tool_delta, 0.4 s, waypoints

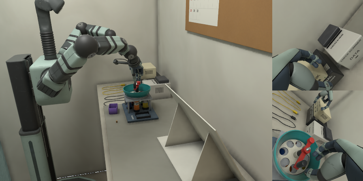R -16 404 1253, 1 100 0, 36 -1 93, 30, tips 13 18 105, 20 60 105, 5 61 106, -8 34 56. L -28 424 1589, 1 100 1, -99 1 -17, 45, tips 12 -10 105, 20 -68 105, 6 -68 105, -9 -34 55. Base. Camera 620, -2 35 94, 100 5 0

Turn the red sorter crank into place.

R509496504500500500501t500500500i500500500m500500500r500501500 L500500500500500500501t500500500i500500500m500500500r500500500 B500500500
